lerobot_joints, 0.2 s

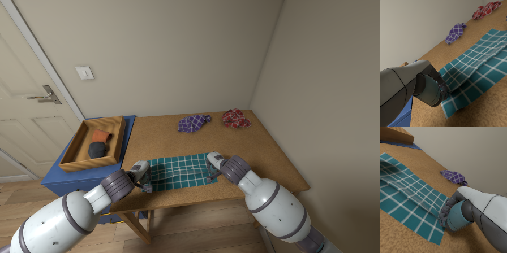R joints 20 34 -27 124 11 -72 33, 569 -165 831, 9 1 -100, 99 13 9, 0, tips 22 53 152, 30 69 155, 6 66 153. L joints 31 49 -44 126 11 -69 53, 553 173 831, 10 -1 -100, -99 11 -10, 0, tips 22 -53 151, 30 -70 154, 6 -67 152. Torso joints 525. Base. Head -6 41. Camera 166 -9 1507, 75 -8 -66, -10 -99 0
{"right_j1.pos": 20.1, "right_j2.pos": 34.4, "right_j3.pos": -26.5, "right_j4.pos": 124.3, "right_j5.pos": 10.9, "right_j6.pos": -72.0, "right_j7.pos": 33.4, "right_grip.pos": 0, "right_thumb_x.pos": 21.8, "right_thumb_y.pos": 52.5, "right_thumb_z.pos": 151.9, "right_index_x.pos": 30.1, "right_index_y.pos": 69.2, "right_index_z.pos": 154.8, "right_middle_x.pos": 6.3, "right_middle_y.pos": 65.6, "right_middle_z.pos": 152.8, "left_j1.pos": 30.7, "left_j2.pos": 49.1, "left_j3.pos": -44.4, "left_j4.pos": 126.3, "left_j5.pos": 11.2, "left_j6.pos": -68.6, "left_j7.pos": 53.3, "left_grip.pos": 0, "left_thumb_x.pos": 21.8, "left_thumb_y.pos": -52.7, "left_thumb_z.pos": 151.0, "left_index_x.pos": 29.9, "left_index_y.pos": -70.1, "left_index_z.pos": 154.4, "left_middle_x.pos": 5.7, "left_middle_y.pos": -66.7, "left_middle_z.pos": 152.2, "t1.pos": 524.7, "forward.pos": 0.0, "left.pos": 0.0, "turn_left.pos": 0.0, "pan.pos": -5.8, "tilt.pos": 41.3}

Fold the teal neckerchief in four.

{"right_j1.pos": 20.2, "right_j2.pos": 34.4, "right_j3.pos": -26.5, "right_j4.pos": 124.2, "right_j5.pos": 10.9, "right_j6.pos": -71.9, "right_j7.pos": 33.4, "right_grip.pos": 11, "right_thumb_x.pos": 21.2, "right_thumb_y.pos": 40.1, "right_thumb_z.pos": 154.0, "right_index_x.pos": 30.0, "right_index_y.pos": 74.6, "right_index_z.pos": 154.7, "right_middle_x.pos": 5.3, "right_middle_y.pos": 75.0, "right_middle_z.pos": 154.8, "left_j1.pos": 30.7, "left_j2.pos": 49.1, "left_j3.pos": -44.4, "left_j4.pos": 126.2, "left_j5.pos": 11.2, "left_j6.pos": -68.5, "left_j7.pos": 53.3, "left_grip.pos": 11, "left_thumb_x.pos": 21.2, "left_thumb_y.pos": -40.4, "left_thumb_z.pos": 153.6, "left_index_x.pos": 29.8, "left_index_y.pos": -73.9, "left_index_z.pos": 154.5, "left_middle_x.pos": 5.8, "left_middle_y.pos": -74.1, "left_middle_z.pos": 154.4, "t1.pos": 524.7, "forward.pos": -0.1, "left.pos": -0.1, "turn_left.pos": 0.0, "pan.pos": -5.8, "tilt.pos": 41.3}
